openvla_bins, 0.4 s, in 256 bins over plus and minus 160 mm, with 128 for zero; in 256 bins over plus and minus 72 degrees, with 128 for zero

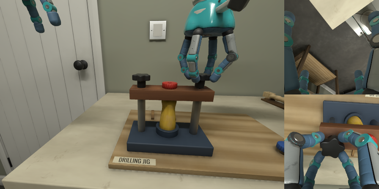R 122 -41 265, 1 96 29, -68 -21 70, 34, tips 0 -24 123, 22 0 124, 0 24 123, -25 0 124. L -213 -120 200, 0 96 29, 100 -1 5, 126, tips 0 73 123, 73 0 123, 0 -73 123, -73 0 123. Base. Camera 215, 0 -96 -30

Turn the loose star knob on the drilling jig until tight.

128 128 128 129 201 151 35 128 132 126 124 128 126 128 123 126 133 128 126 128 128 128 128 128 128 255 128 128 128 128 128 128 128 128 128 128 128 128 128 128 128
